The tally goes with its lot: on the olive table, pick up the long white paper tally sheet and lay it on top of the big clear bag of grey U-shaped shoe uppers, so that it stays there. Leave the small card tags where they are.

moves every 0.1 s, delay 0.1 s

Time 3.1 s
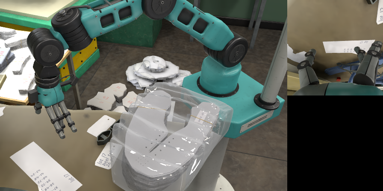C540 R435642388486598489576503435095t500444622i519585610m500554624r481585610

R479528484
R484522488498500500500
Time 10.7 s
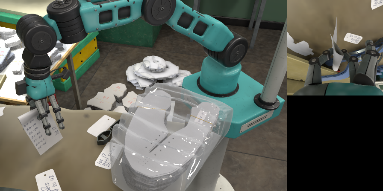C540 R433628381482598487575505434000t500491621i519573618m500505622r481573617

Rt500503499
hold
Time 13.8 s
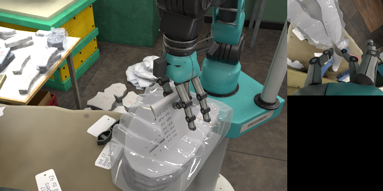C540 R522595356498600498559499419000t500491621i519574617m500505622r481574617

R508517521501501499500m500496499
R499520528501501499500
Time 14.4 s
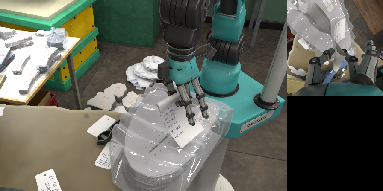C540 R520609375500600500557500418000t500491621i519574617m500505622r481574617

R483522535t500505498i500498501m500493497r500498501
R486520529m500495498
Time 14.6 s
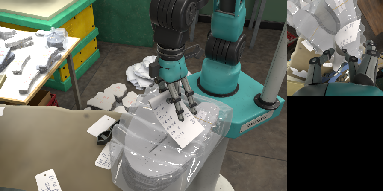C540 R517613382500600500557500418000t500491621i519574617m500505622r481574617

R490521520t500503499i500499501r500499500
R495524511m500496498
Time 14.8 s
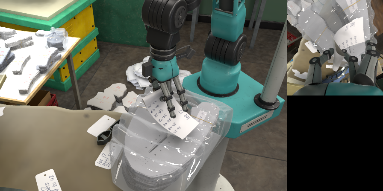C540 R513619390500600500557499418000t500491621i519573618m500505622r481572619

R499526502i500501500r500502499
R502526496
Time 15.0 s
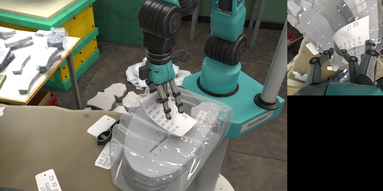C540 R512623391500600500557500418000t500491621i519573618m500505622r481572618

R504524494i500501499
R503518495i500501499
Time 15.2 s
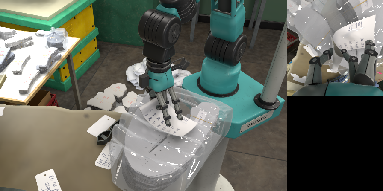C540 R513630390500600500557500418000t500491621i519574618m500506622r481573618

R502511497
hold
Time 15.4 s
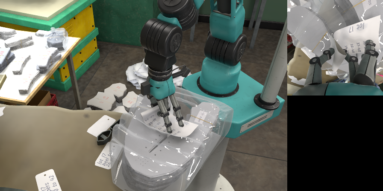C540 R513633389500600500557500418000t500491621i519574618m500506622r481574618

hold
R500500500
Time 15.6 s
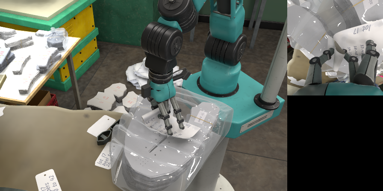C540 R514634389500600500557500418000t500491621i519574617m500506622r481574618

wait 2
Rt500499500m500500501r500502499
Rt500480505i500505496m500520505r500506496
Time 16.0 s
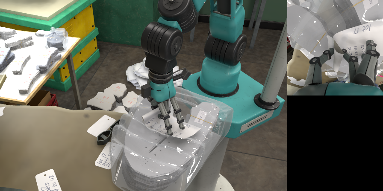C540 R514634389500600500557500418000t500491621i519575617m500506622r481574618

Rt500461503i500510493m500543503r500510493
Rt500456500i500511492m500548499r500511492
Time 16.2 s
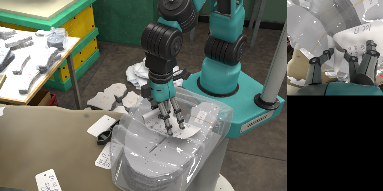C540 R514634389500600500557500418018t500483624i519577615m500515626r481577615

Rt500464496m500534496
hold
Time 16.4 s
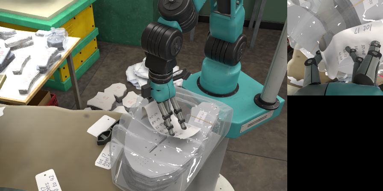C540 R514634389500600500557500418063t500463626i519584611m500540627r481583611

Rt500488497
hold
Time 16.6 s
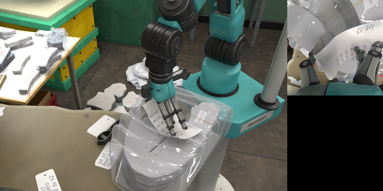C540 R514634389500600500557500418094t500446623i519586609m500555624r481586608

hold
Rt500499500
